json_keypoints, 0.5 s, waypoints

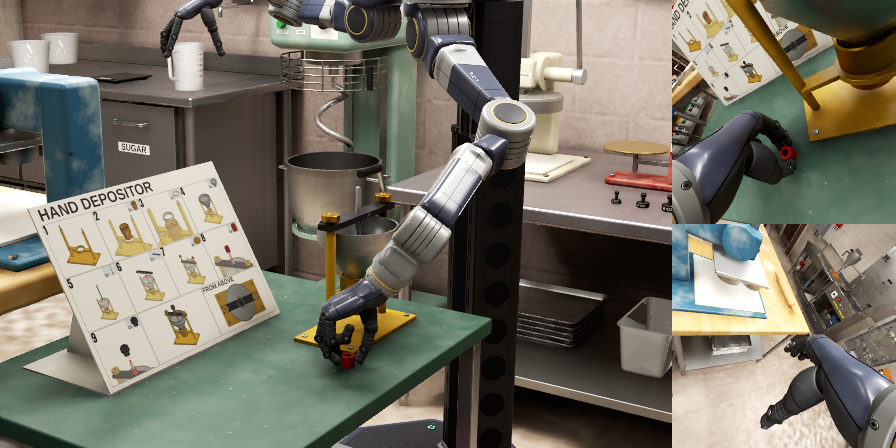R 483 -238 1197, 0 0 -100, 100 0 0, 96, tips 15 -12 123, 21 106 124, 4 106 125, -13 107 122, -28 104 102. L 358 591 800, -1 0 -100, -88 47 0, 20, tips 15 -30 124, 24 -64 125, 7 -64 126, -10 -40 66, -21 -39 59. Base. Camera 764 2041 1419, -25 -93 -26, -97 26 0
{"right": {"points": [482.6, -237.8, 1317.4, 425.0, -237.8, 1197.3, 541.0, -238.0, 1197.6], "thumb": [15.0, -12.0, 123.1], "index": [21.1, 105.7, 124.2], "middle": [4.0, 106.3, 125.3], "ring": [-12.5, 106.7, 121.6], "little": [-28.1, 104.4, 102.2]}, "left": {"points": [358.8, 590.9, 920.3, 340.8, 600.0, 800.4, 375.6, 581.2, 800.3], "thumb": [15.3, -29.7, 124.5], "index": [24.0, -64.4, 125.5], "middle": [6.7, -64.2, 125.7], "ring": [-9.7, -40.2, 65.6], "little": [-21.1, -39.4, 59.1]}, "base": [0.0, 0.0, 0.000]}

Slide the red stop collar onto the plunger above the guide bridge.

{"right": {"thumb": [14.9, -12.0, 123.1]}, "left": {"points": [358.9, 590.9, 920.4, 349.0, 595.6, 800.4, 367.5, 585.6, 800.3], "thumb": [16.2, -37.7, 122.3], "index": [23.5, -60.3, 124.5], "middle": [6.2, -60.7, 124.4], "ring": [-9.7, -40.1, 63.1], "little": [-21.1, -39.4, 56.1]}, "base": [0.1, 0.0, 0.000]}
